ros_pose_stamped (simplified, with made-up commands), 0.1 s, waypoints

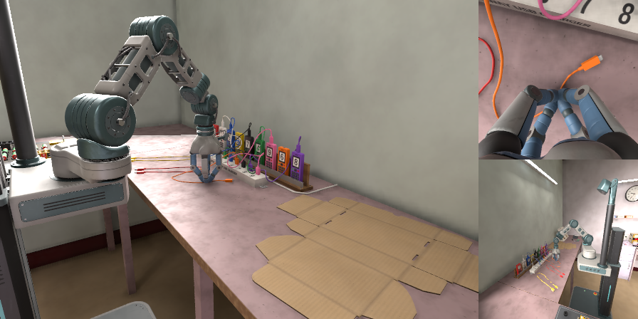R 455 17 20, 0 1 -100, -55 -83 -1, 0, tips 0 -8 156, 10 0 158, 0 9 157, -10 0 158. Base. Camera -42 -921 416, 54 79 -30, 83 -56 1
pose: {position: {x: 0.4547, y: 0.0166, z: 0.0200}, orientation: {x: -0.957, y: 0.290, z: -0.001, w: 0.003}}
gripper: {position: 0.0000}
thumb: {thumb_x: 0.0000, thumb_y: -0.0083, thumb_z: 0.1564}
index: {index_x: 0.0102, index_y: 0.0000, index_z: 0.1577}
middle: {middle_x: 0.0000, middle_y: 0.0086, middle_z: 0.1571}
ring: {ring_x: -0.0097, ring_y: 0.0000, ring_z: 0.1576}
base: {forward: 0.0000, left: 0.0000, turn_left: 0.000}

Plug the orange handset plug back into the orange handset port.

pose: {position: {x: 0.4339, y: 0.0126, z: 0.0200}, orientation: {x: -0.956, y: 0.294, z: 0.000, w: 0.002}}
thumb: {thumb_x: 0.0000, thumb_y: 0.0102, thumb_z: 0.1451}
index: {index_x: -0.0204, index_y: 0.0000, index_z: 0.1364}
middle: {middle_x: 0.0000, middle_y: -0.0202, middle_z: 0.1368}
ring: {ring_x: 0.0210, ring_y: 0.0000, ring_z: 0.1362}
base: {forward: 0.0001, left: 0.0000, turn_left: -0.001}
